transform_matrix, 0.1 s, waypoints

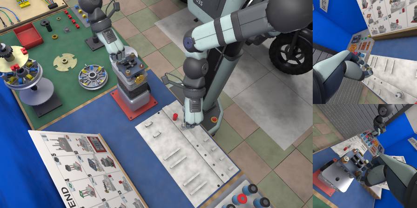R 504 -30 267, -1 0 -100, -1 100 0, 9, tips 13 24 104, 13 55 105, 5 36 61, -9 34 55. L 447 289 213, 0 0 -100, -52 -85 0, 3, tips 13 -28 104, 13 -49 105, 6 -38 52, -9 -36 47. Base. Camera 723 452 880, -31 -37 -88, -80 59 4
right matrix: -1.000 -0.010 -0.008 0.504 -0.010 1.000 0.004 -0.030 0.008 0.004 -1.000 0.267; gripper: 0.009; thumb: 0.013 0.024 0.104; index: 0.013 0.055 0.105; middle: 0.005 0.036 0.061; ring: -0.009 0.034 0.055
left matrix: 0.855 -0.519 0.002 0.447 -0.519 -0.855 -0.001 0.289 0.002 0.000 -1.000 0.213; gripper: 0.003; thumb: 0.013 -0.028 0.104; index: 0.013 -0.049 0.105; middle: 0.006 -0.038 0.052; ring: -0.009 -0.036 0.047
base: 0.000 0.000 0.000

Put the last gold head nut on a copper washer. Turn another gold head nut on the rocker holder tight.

right matrix: -0.890 -0.456 -0.010 0.503 -0.456 0.890 0.000 -0.029 0.009 0.005 -1.000 0.266; thumb: 0.013 0.023 0.104; middle: 0.005 0.036 0.062
left matrix: 0.852 -0.524 0.002 0.447 -0.524 -0.852 -0.001 0.290 0.002 0.000 -1.000 0.213; gripper: 0.000; thumb: 0.014 -0.040 0.100; index: 0.015 -0.037 0.101; middle: 0.006 -0.038 0.053; ring: -0.009 -0.035 0.047
base: 0.000 0.000 0.001
